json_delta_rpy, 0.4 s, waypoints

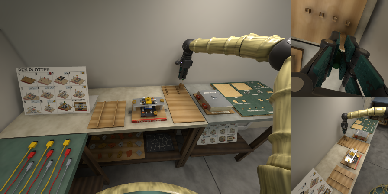R 913 -338 119, 0 0 -100, 100 3 0, 11. Base. Head -3 39. Camera 136 -5 550, 78 -4 -63, -5 -100 0

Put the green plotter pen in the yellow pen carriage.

{"arm": {"position": {"x": -27.7, "y": 33.0, "z": 58.8}, "rotation": {"roll": -0.1, "pitch": 0.0, "yaw": 0.0}, "grip": 0.00}, "base": {"forward": 0.0, "left": 0.1, "turn_left": 0.0}}
